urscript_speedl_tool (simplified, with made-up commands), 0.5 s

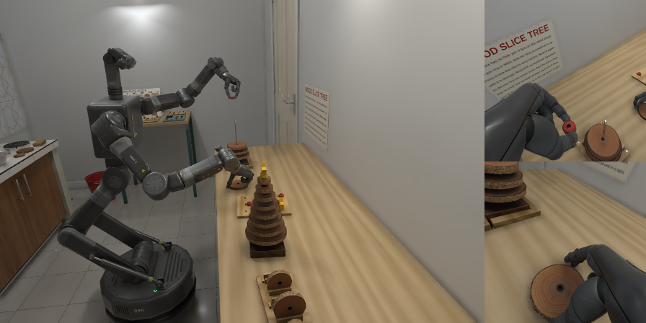R -53 608 1329, -23 92 33, 82 0 58, 96, tips 15 -11 123, 24 104 125, 6 105 125, -10 40 66, -21 39 59. L -68 261 1704, -7 91 -41, -98 0 17, 8, tips 16 -31 124, 15 -62 125, 6 -45 65, -10 -42 58, -22 -42 53. Base. Camera 628, -2 35 94, 100 6 0

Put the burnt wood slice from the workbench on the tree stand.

right: speedl(in_tool([-0.001, 0.000, 0.006, 0.00, 0.00, 0.00]), a=5)
right: rq_move(57)
right: set_thumb([0.000, 0.010, 0.002])
right: set_index([0.000, -0.002, 0.002])
right: set_middle([0.000, -0.005, 0.001])
right: set_ring([0.000, 0.000, 0.000])
right: set_little([0.000, 0.000, 0.000])
left: speedl(in_tool([0.000, 0.000, 0.000, 0.00, 0.00, 0.00]), a=5)
left: rq_move(255)
left: set_thumb([0.000, 0.000, 0.000])
left: set_index([0.000, 0.000, 0.000])
left: set_middle([0.000, 0.000, 0.000])
left: set_ring([0.000, 0.000, 0.000])
left: set_little([0.000, 0.000, 0.000])
set_base([0.000, 0.000, 0.000])
